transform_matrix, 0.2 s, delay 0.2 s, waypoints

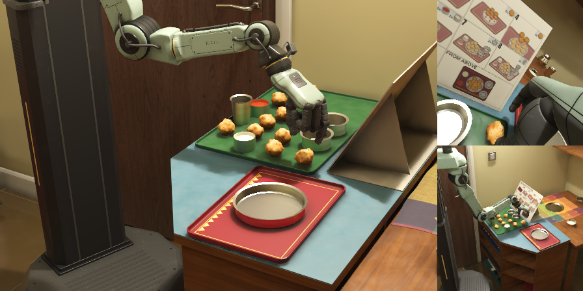R 623 283 91, 0 0 -100, 99 14 0, 36, tips 20 18 149, 19 94 150, 8 52 90, -13 48 79. Camera 1797 -844 861, -72 53 -44, 60 80 -3
matrix: -0.138 0.990 0.002 0.623 0.990 0.138 0.001 0.283 0.001 0.003 -1.000 0.091; gripper: 0.036; thumb: 0.020 0.018 0.149; index: 0.019 0.094 0.150; middle: 0.008 0.052 0.090; ring: -0.013 0.048 0.079

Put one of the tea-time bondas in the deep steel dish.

matrix: -0.139 0.990 0.002 0.621 0.990 0.139 0.002 0.280 0.002 0.002 -1.000 0.061; gripper: 0.028; thumb: 0.020 0.024 0.149; index: 0.019 0.089 0.150; middle: 0.008 0.052 0.089; ring: -0.014 0.048 0.079
